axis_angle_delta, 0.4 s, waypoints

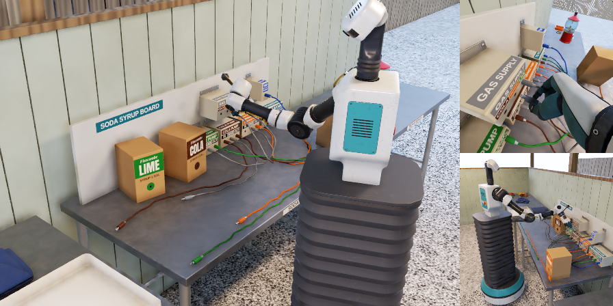R 532 -603 206, 43 -19 -88, -41 -91 0, 3, tips 16 35 124, 16 60 125, 7 45 62, -10 43 56, -22 42 51. Base. Camera -4 1452 1053, 24 -87 -44, -96 -27 1

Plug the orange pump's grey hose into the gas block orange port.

position: 0.1 -0.1 0.2; rotation: 0.50 0.87 0.00 2.2; gripper: 0.0; thumb: 0.1 1.2 -0.4; index: 0.2 -1.3 -0.5; middle: 0.0 0.0 0.0; ring: -0.1 0.0 -0.1; little: 0.0 0.0 0.0
base: 0.0 0.0 0.1
